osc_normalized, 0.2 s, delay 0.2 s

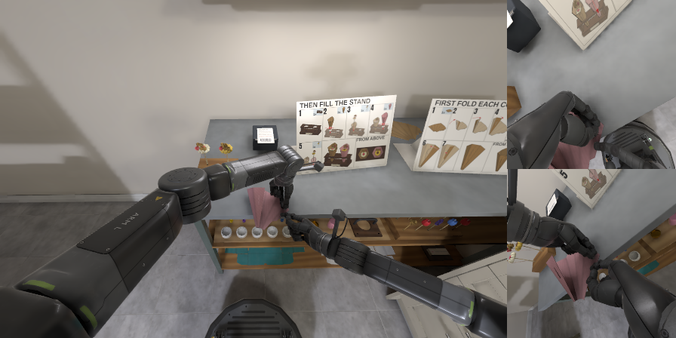R 359 -93 34, 17 96 -24, 78 -28 -56, 0, tips 33 78 94, 30 108 122, 5 40 64, -10 38 58, -22 38 55. L 455 -121 13, -54 -2 -84, -84 -3 54, 0, tips 14 -39 124, 23 -47 124, 6 -47 123, -10 -41 61, -22 -40 55. Base. Head 0 47. Camera 70 -3 629, 68 0 -73, 0 -100 0

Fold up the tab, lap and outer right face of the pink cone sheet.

[-0.011, -0.011, 0.053, 0.000, 0.000, 0.000, 1.00, 0.000, 0.000, 0.000, -0.001, 0.006, -0.004, 0.000, 0.000, 0.000, 0.000, 0.000, 0.000, 0.000, 0.000, 0.000, 0.000, 0.000, 0.000, 0.000, 0.000, 0.000, 1.00, 0.000, 0.000, 0.000, 0.000, 0.000, 0.000, 0.000, 0.000, 0.000, 0.000, 0.000, 0.000, 0.000, 0.000, 0.000, 0.000, 0.000, 0.000, 0.000, 0.000]
